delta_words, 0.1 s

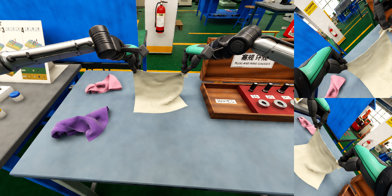R 155 287 460, -14 97 22, -50 -26 83, 0, tips 16 43 124, 24 49 125, 7 45 124, -10 43 56, -22 41 51. L -52 289 476, 8 97 25, -31 26 -92, 0, tips 15 -38 126, 23 -49 125, 5 -44 123, -10 -43 56, -22 -42 51. Base. Head 4 36. Camera 444, -1 70 72, 100 1 0

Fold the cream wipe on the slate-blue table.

R down 1 away 1 tipaway 0t502521491i496488495m498493496r500500500l500500500 L down 2 away 2 tipaway 0t501476491i498508497m500506497r500500500l501501501 B500500500
